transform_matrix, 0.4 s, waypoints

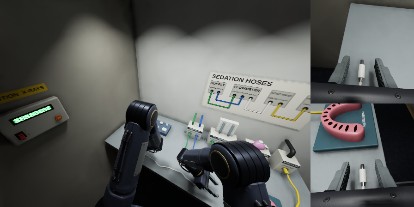R 390 -121 64, -1 -79 -61, -100 1 0, 45. L 395 399 63, 0 79 -61, 100 0 0, 45. Base. Camera 50 44 718, 74 41 -53, 48 -88 0
right matrix: -0.004 -1.000 -0.007 0.390 -0.612 0.008 -0.791 -0.121 0.791 0.001 -0.612 0.064; gripper: 0.045
left matrix: 0.004 1.000 0.003 0.395 0.610 -0.004 0.792 0.399 0.792 -0.001 -0.610 0.063; gripper: 0.045
base: 0.000 0.000 0.000

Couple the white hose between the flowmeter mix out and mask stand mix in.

right matrix: -0.002 -1.000 -0.006 0.394 -0.614 0.005 -0.790 -0.119 0.790 0.002 -0.614 0.018; gripper: 0.023
left matrix: 0.007 1.000 0.004 0.395 0.610 -0.007 0.792 0.399 0.792 -0.003 -0.610 0.017; gripper: 0.023
